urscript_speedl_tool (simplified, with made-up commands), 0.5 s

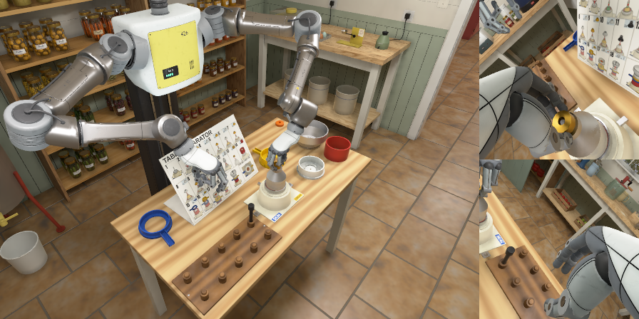R -103 689 728, 0 100 0, 95 0 -32, 48, tips 13 19 134, 25 83 135, 7 83 135, -11 43 71. L 140 783 940, 1 100 0, 77 -1 64, 29, tips 15 -27 134, 26 -73 136, 7 -72 136, -11 -44 71. Base. Camera 971, -1 63 78, 100 1 0

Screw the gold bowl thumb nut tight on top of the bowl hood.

right: speedl(in_tool([-0.003, -0.002, 0.001, 0.00, 0.00, 0.00]), a=5)
right: rq_move(136)
right: set_thumb([0.000, 0.000, 0.000])
right: set_index([0.000, 0.000, 0.000])
right: set_middle([0.000, 0.000, 0.000])
right: set_ring([0.000, 0.000, 0.000])
left: speedl(in_tool([0.000, -0.002, -0.001, 0.00, 0.00, 1.80]), a=5)
left: rq_move(227)
left: set_thumb([0.002, -0.018, -0.004])
left: set_index([-0.002, 0.012, -0.003])
left: set_middle([0.000, 0.012, -0.004])
left: set_ring([0.000, 0.000, -0.008])
set_base([0.000, 0.000, 0.000])
